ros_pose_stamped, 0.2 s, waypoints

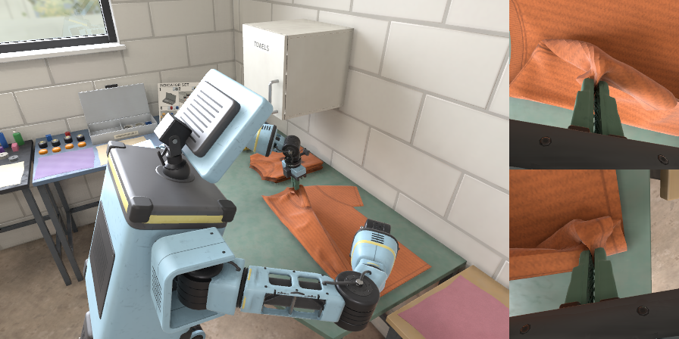R 575 -262 68, -7 0 -100, -1 -100 1, 4. L 647 222 134, 17 0 -99, 0 -100 0, 4. Base. Camera -73 -733 950, 41 75 -52, 88 -48 -1
right_pose: {position: {x: 0.5753, y: -0.2624, z: 0.0683}, orientation: {x: 0.999, y: -0.003, z: -0.033, w: 0.002}}
right_gripper: {position: 0.0037}
left_pose: {position: {x: 0.6473, y: 0.2220, z: 0.1343}, orientation: {x: -0.996, y: -0.002, z: -0.085, w: 0.001}}
left_gripper: {position: 0.0036}
base: {forward: 0.0000, left: 0.0000, turn_left: 0.000}

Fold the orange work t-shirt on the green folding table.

right_pose: {position: {x: 0.5845, y: -0.2634, z: 0.0593}, orientation: {x: 0.999, y: -0.004, z: -0.042, w: 0.007}}
right_gripper: {position: 0.0012}
left_pose: {position: {x: 0.6652, y: 0.2218, z: 0.1172}, orientation: {x: -0.996, y: -0.001, z: -0.090, w: 0.005}}
left_gripper: {position: 0.0005}
base: {forward: 0.0000, left: 0.0001, turn_left: 0.000}
